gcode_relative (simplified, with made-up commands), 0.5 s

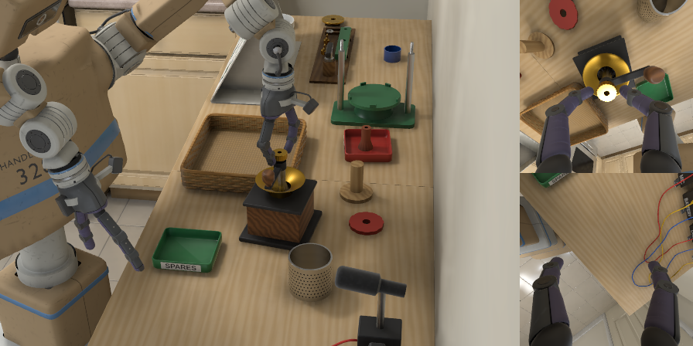R 349 -150 200, 27 11 -96, 94 -26 24, 126, tips 0 -74 146, 0 74 147. L 420 274 185, 0 -1 -100, -8 -100 1, 39, tips 0 28 146, 0 -27 146. Base. Camera 1130 -925 1025, -45 71 -54, 86 52 -3

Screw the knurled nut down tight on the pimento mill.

T2 G91 G1 X-0.1 Y-0.1 Z0.5 A-0.1 B-0.1 C59.4 S40.8
T2 M100 (index) 0.0 1.0 0.0
